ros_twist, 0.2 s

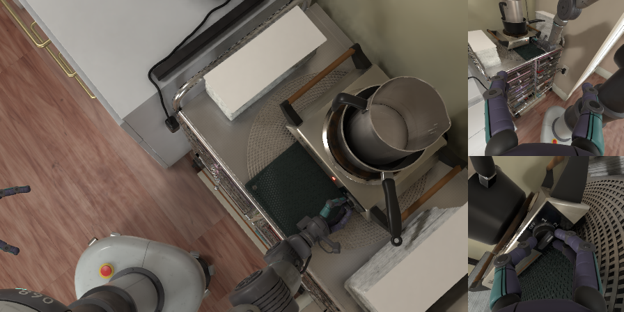R 369 -462 777, 79 -60 -13, -50 -50 -70, 19, tips 0 -16 95, 8 15 97, -8 13 97. L 209 95 984, 11 -93 -34, -99 -13 2, 83, tips 0 50 96, 8 -49 97, -8 -49 97. Camera 268 -242 1741, 16 3 -99, 22 -97 1

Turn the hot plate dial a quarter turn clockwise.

right_twist: {linear: {x: -0.049, y: 0.039, z: 0.018}, angular: {x: 0.00, y: 0.00, z: 0.00}}
right_gripper: {position: 0.022}
right_thumb: {thumb_x: 0.000, thumb_y: -0.014, thumb_z: 0.000}
right_index: {index_x: 0.000, index_y: 0.013, index_z: 0.001}
right_middle: {middle_x: 0.000, middle_y: 0.017, middle_z: 0.001}
left_twist: {linear: {x: 0.000, y: -0.001, z: 0.000}, angular: {x: 0.00, y: 0.00, z: 0.00}}
left_gripper: {position: 0.083}
left_thumb: {thumb_x: 0.000, thumb_y: 0.000, thumb_z: 0.000}
left_index: {index_x: 0.000, index_y: 0.000, index_z: 0.000}
left_middle: {middle_x: 0.000, middle_y: 0.000, middle_z: 0.000}
